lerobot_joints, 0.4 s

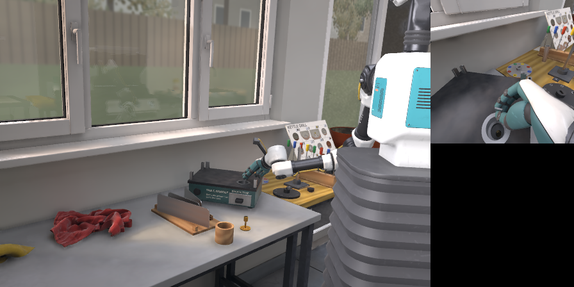R joints -9 32 84 -22 -55 137, 410 -553 879, 65 -11 -75, -19 -98 -2, 0, tips 15 39 124, 24 54 125, 6 53 125, -10 42 56, -22 42 51. Torso joints 457. Base. Camera 464 1091 1394, 5 -97 -22, -100 -6 4
{"j1.pos": -9.2, "j2.pos": 31.7, "j3.pos": 84.5, "j4.pos": -21.5, "j5.pos": -54.7, "j6.pos": 136.8, "grip.pos": 0, "thumb_x.pos": 14.8, "thumb_y.pos": 39.2, "thumb_z.pos": 124.2, "index_x.pos": 23.8, "index_y.pos": 53.5, "index_z.pos": 124.9, "middle_x.pos": 6.2, "middle_y.pos": 53.5, "middle_z.pos": 125.4, "ring_x.pos": -10.1, "ring_y.pos": 42.4, "ring_z.pos": 56.1, "little_x.pos": -21.8, "little_y.pos": 41.5, "little_z.pos": 51.4, "t1.pos": 457.4, "forward.pos": 0.0, "left.pos": 0.0, "turn_left.pos": 0.0}

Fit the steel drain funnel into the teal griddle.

{"j1.pos": -9.2, "j2.pos": 31.8, "j3.pos": 84.4, "j4.pos": -21.4, "j5.pos": -54.6, "j6.pos": 136.8, "grip.pos": 4, "thumb_x.pos": 14.8, "thumb_y.pos": 35.8, "thumb_z.pos": 124.3, "index_x.pos": 23.7, "index_y.pos": 56.8, "index_z.pos": 125.1, "middle_x.pos": 6.3, "middle_y.pos": 56.7, "middle_z.pos": 125.5, "ring_x.pos": -10.6, "ring_y.pos": 41.9, "ring_z.pos": 56.6, "little_x.pos": -21.2, "little_y.pos": 40.7, "little_z.pos": 52.1, "t1.pos": 457.4, "forward.pos": 0.0, "left.pos": 0.1, "turn_left.pos": 0.0}
